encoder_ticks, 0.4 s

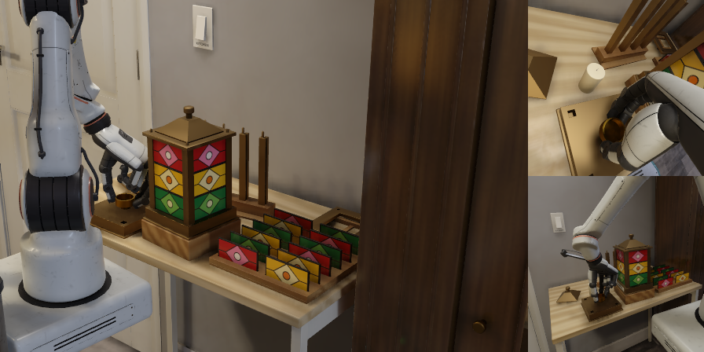R joints -51 15 120 -53 61 102, 427 300 59, -10 11 -99, 72 -67 -15, 40, tips 22 35 176, 34 96 178, 9 97 178, -14 60 80, -31 60 72. Torso joints 477. Base. Camera -649 -1172 850, 68 63 -38, 69 -73 1
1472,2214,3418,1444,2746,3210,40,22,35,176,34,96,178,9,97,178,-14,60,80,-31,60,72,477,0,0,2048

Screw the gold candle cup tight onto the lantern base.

1497,2331,3244,1553,3038,3466,25,25,64,168,32,82,174,8,82,172,-14,60,79,-30,59,72,478,0,0,2048
